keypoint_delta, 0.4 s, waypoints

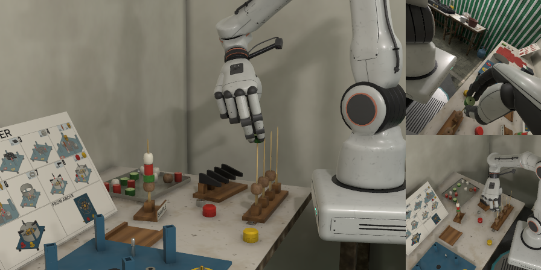R 132 294 1385, 21 98 -5, -18 -2 -98, 22, tips 22 45 177, 34 88 178, 9 87 178, -14 58 86, -30 57 78. Base. Camera 522, 0 21 98, 100 0 0

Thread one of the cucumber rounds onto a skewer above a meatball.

R501535500497499486502500514t500505498i499497499m500498500r500500500l501500500 B500500500
